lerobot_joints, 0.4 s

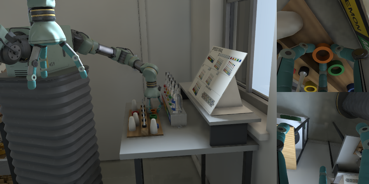R joints -14 134 15 116 -76 83 97, 378 -358 400, 0 0 -100, 0 100 0, 142, tips 0 -82 147, 71 41 147, -71 41 147. L joints 47 61 -69 100 -140 91 25, 428 381 31, 0 0 -100, 97 25 0, 38, tips 0 27 146, 23 -13 146, -24 -14 146. Torso joints 448. Base. Camera 828 -875 516, -35 90 -27, 94 34 -7
{"right_j1.pos": -14.3, "right_j2.pos": 133.6, "right_j3.pos": 15.2, "right_j4.pos": 116.2, "right_j5.pos": -75.9, "right_j6.pos": 82.6, "right_j7.pos": 97.2, "right_grip.pos": 100, "right_thumb_x.pos": 0.0, "right_thumb_y.pos": -81.8, "right_thumb_z.pos": 146.7, "right_index_x.pos": 70.7, "right_index_y.pos": 40.8, "right_index_z.pos": 146.7, "right_middle_x.pos": -70.7, "right_middle_y.pos": 40.8, "right_middle_z.pos": 146.7, "left_j1.pos": 47.1, "left_j2.pos": 61.0, "left_j3.pos": -68.9, "left_j4.pos": 99.7, "left_j5.pos": -139.8, "left_j6.pos": 91.2, "left_j7.pos": 25.2, "left_grip.pos": 27, "left_thumb_x.pos": 0.0, "left_thumb_y.pos": 26.7, "left_thumb_z.pos": 146.3, "left_index_x.pos": 23.4, "left_index_y.pos": -13.3, "left_index_z.pos": 146.5, "left_middle_x.pos": -23.9, "left_middle_y.pos": -13.6, "left_middle_z.pos": 146.1, "t1.pos": 448.5, "forward.pos": 0.0, "left.pos": 0.0, "turn_left.pos": 0.0}

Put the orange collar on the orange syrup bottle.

{"right_j1.pos": -14.3, "right_j2.pos": 133.6, "right_j3.pos": 15.2, "right_j4.pos": 116.2, "right_j5.pos": -75.9, "right_j6.pos": 82.6, "right_j7.pos": 97.2, "right_grip.pos": 100, "right_thumb_x.pos": 0.0, "right_thumb_y.pos": -81.8, "right_thumb_z.pos": 146.7, "right_index_x.pos": 70.7, "right_index_y.pos": 40.8, "right_index_z.pos": 146.8, "right_middle_x.pos": -70.7, "right_middle_y.pos": 40.8, "right_middle_z.pos": 146.8, "left_j1.pos": 58.9, "left_j2.pos": 66.2, "left_j3.pos": -68.1, "left_j4.pos": 107.6, "left_j5.pos": -136.9, "left_j6.pos": 105.2, "left_j7.pos": 20.7, "left_grip.pos": 16, "left_thumb_x.pos": 0.0, "left_thumb_y.pos": 17.8, "left_thumb_z.pos": 143.2, "left_index_x.pos": 12.7, "left_index_y.pos": -7.3, "left_index_z.pos": 142.4, "left_middle_x.pos": -13.9, "left_middle_y.pos": -7.6, "left_middle_z.pos": 142.0, "t1.pos": 448.5, "forward.pos": 0.0, "left.pos": -0.1, "turn_left.pos": 0.0}
